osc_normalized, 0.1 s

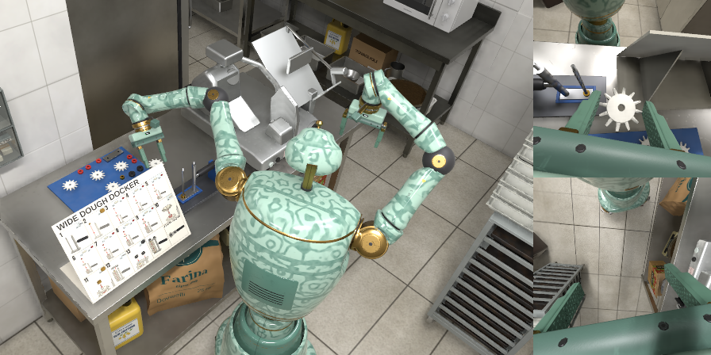R 338 -85 458, 0 0 -100, 0 100 0, 110. L 122 568 208, -34 -57 -75, -86 51 0, 57. Base. Camera -979 -215 1498, 67 22 -71, 40 -91 11

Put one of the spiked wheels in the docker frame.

[0.000, 0.000, 0.000, 0.000, 0.000, 0.000, -1.00, 0.045, -0.091, 0.013, 0.015, -0.008, 0.061, 0.02, 0.000, 0.000, 0.000]
